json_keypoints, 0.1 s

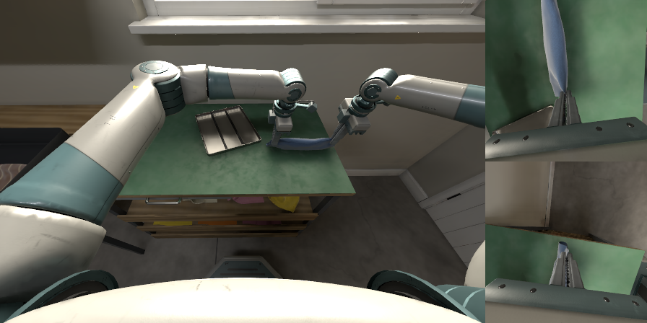R 619 -384 66, 15 0 -99, -99 -1 -15, 4. L 615 -135 66, 14 1 -99, -99 -1 -14, 4. Base. Head 0 52. Camera 132 -3 553, 61 0 -79, 0 -100 0
{"right": {"points": [601.6, -384.5, 184.6, 630.8, -384.4, 67.6, 607.2, -384.6, 64.2]}, "left": {"points": [598.0, -136.1, 184.7, 603.5, -135.6, 64.2, 627.0, -135.4, 67.6]}, "base": [0.0, 0.0, 0.000], "head": [0.001, 0.908]}

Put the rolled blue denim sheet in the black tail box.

{"right": {"points": [596.8, -384.7, 200.8, 631.1, -384.4, 85.4, 611.5, -384.5, 81.3]}, "left": {"points": [594.2, -136.3, 201.2, 608.8, -135.6, 81.6, 628.4, -135.4, 85.7]}, "base": [0.0, -0.1, 0.000], "head": [0.004, 0.907]}
